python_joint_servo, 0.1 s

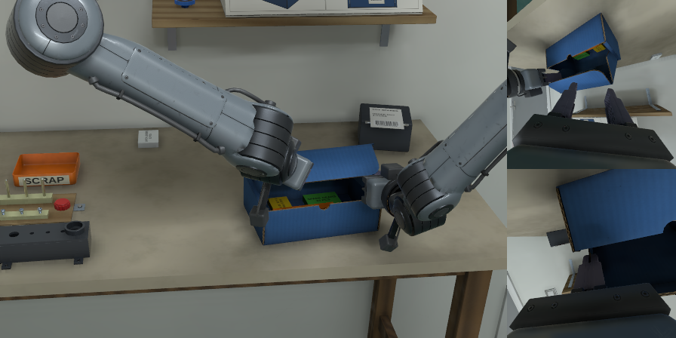R joints -42 1 -33 70 40 46 17, 148 -107 107, 98 4 -21, -3 100 4, 2. L joints -43 35 -71 105 56 11 -13, 50 84 192, 78 -35 -52, 54 79 28, 52. Torso joints 684. Base. Camera -969 351 746, 87 -18 -47, -19 -98 2
right.servo_j([-0.739, 0.023, -0.570, 1.223, 0.703, 0.807, 0.293])
right.gripper.move(0.002)
left.servo_j([-0.750, 0.618, -1.233, 1.828, 0.970, 0.191, -0.233])
left.gripper.move(0.052)
torso.move(0.684)
base.move(0.000, 0.000, 0.000)

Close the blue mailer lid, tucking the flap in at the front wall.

right.servo_j([-0.740, 0.023, -0.569, 1.224, 0.703, 0.812, 0.296])
right.gripper.move(0.000)
left.servo_j([-0.684, 0.696, -1.234, 2.014, 0.815, -0.099, -0.487])
torso.move(0.683)
